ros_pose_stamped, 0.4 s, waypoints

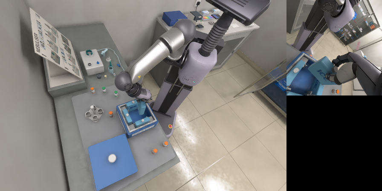R 394 -231 243, 0 1 -100, -49 87 0, 21, tips 13 22 104, 20 55 105, 5 55 105, -8 36 47. Base. Camera 738 -199 806, -55 -5 -83, -31 94 15
pose: {position: {x: 0.3944, y: -0.2315, z: 0.2432}, orientation: {x: -0.252, y: 0.968, z: 0.002, w: 0.002}}
gripper: {position: 0.0209}
thumb: {thumb_x: 0.0128, thumb_y: 0.0216, thumb_z: 0.1044}
index: {index_x: 0.0199, index_y: 0.0551, index_z: 0.1051}
middle: {middle_x: 0.0048, middle_y: 0.0549, middle_z: 0.1051}
ring: {ring_x: -0.0082, ring_y: 0.0358, ring_z: 0.0472}
base: {forward: 0.0000, left: 0.0000, turn_left: 0.000}

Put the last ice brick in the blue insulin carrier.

pose: {position: {x: 0.3533, y: -0.1932, z: 0.1966}, orientation: {x: -0.379, y: 0.925, z: 0.003, w: 0.001}}
gripper: {position: 0.0058}
thumb: {thumb_x: 0.0139, thumb_y: 0.0404, thumb_z: 0.0983}
index: {index_x: 0.0187, index_y: 0.0458, index_z: 0.1024}
middle: {middle_x: 0.0045, middle_y: 0.0454, middle_z: 0.1013}
ring: {ring_x: -0.0081, ring_y: 0.0351, ring_z: 0.0479}
base: {forward: -0.0001, left: 0.0000, turn_left: 0.000}
